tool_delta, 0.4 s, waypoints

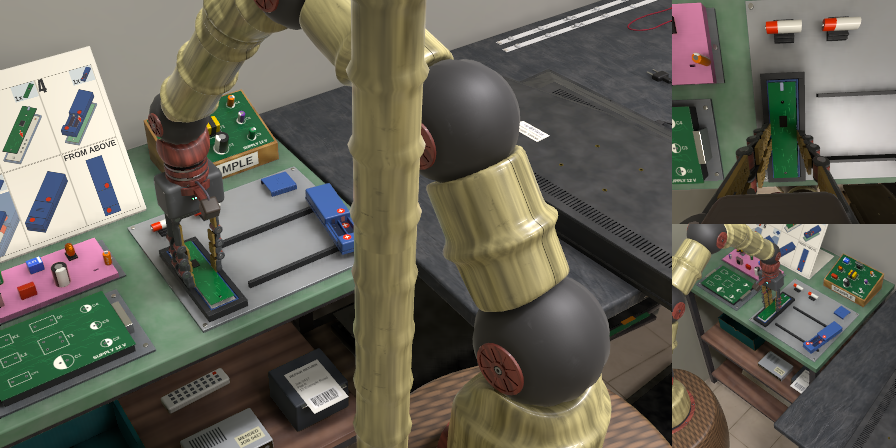R -234 927 1081, 0 100 0, 84 0 54, 40. Base. Camera 965, -1 62 79, 100 2 0

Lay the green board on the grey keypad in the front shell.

R500500504500500500516 B500500500
